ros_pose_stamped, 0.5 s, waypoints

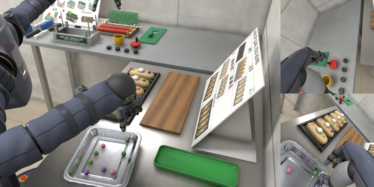R 419 -350 88, 1 0 -100, 38 92 1, 11, tips 15 28 125, 15 65 126, 6 44 74, -10 41 66, -22 39 60. L 501 280 255, 0 0 -100, -100 0 0, 96, tips 15 12 123, 21 -106 124, 4 -106 125, -13 -107 122, -28 -104 102. Camera 291 -941 605, 24 79 -56, 96 -30 -1
right_pose: {position: {x: 0.4189, y: -0.3504, z: 0.0882}, orientation: {x: 0.195, y: 0.981, z: 0.002, w: 0.003}}
right_gripper: {position: 0.0115}
right_thumb: {thumb_x: 0.0150, thumb_y: 0.0281, thumb_z: 0.1246}
right_index: {index_x: 0.0153, index_y: 0.0654, index_z: 0.1257}
right_middle: {middle_x: 0.0064, middle_y: 0.0437, middle_z: 0.0738}
right_ring: {ring_x: -0.0099, ring_y: 0.0405, ring_z: 0.0657}
right_little: {little_x: -0.0216, little_y: 0.0387, little_z: 0.0598}
left_pose: {position: {x: 0.5005, y: 0.2797, z: 0.2545}, orientation: {x: 0.707, y: -0.707, z: -0.001, w: 0.001}}
left_gripper: {position: 0.0960}
left_thumb: {thumb_x: 0.0151, thumb_y: 0.0120, thumb_z: 0.1231}
left_index: {index_x: 0.0211, index_y: -0.1057, index_z: 0.1242}
left_middle: {middle_x: 0.0040, middle_y: -0.1062, middle_z: 0.1253}
left_ring: {ring_x: -0.0125, ring_y: -0.1069, ring_z: 0.1215}
left_little: {little_x: -0.0281, little_y: -0.1044, little_z: 0.1022}

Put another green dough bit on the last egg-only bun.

right_pose: {position: {x: 0.4005, y: -0.3988, z: 0.0606}, orientation: {x: 0.194, y: 0.981, z: -0.001, w: 0.000}}
right_gripper: {position: 0.0117}
right_thumb: {thumb_x: 0.0151, thumb_y: 0.0280, thumb_z: 0.1246}
right_index: {index_x: 0.0151, index_y: 0.0657, index_z: 0.1257}
right_middle: {middle_x: 0.0064, middle_y: 0.0439, middle_z: 0.0733}
right_ring: {ring_x: -0.0099, ring_y: 0.0406, ring_z: 0.0652}
right_little: {little_x: -0.0211, little_y: 0.0394, little_z: 0.0590}
left_pose: {position: {x: 0.5006, y: 0.2798, z: 0.2544}, orientation: {x: 0.708, y: -0.706, z: -0.001, w: 0.001}}
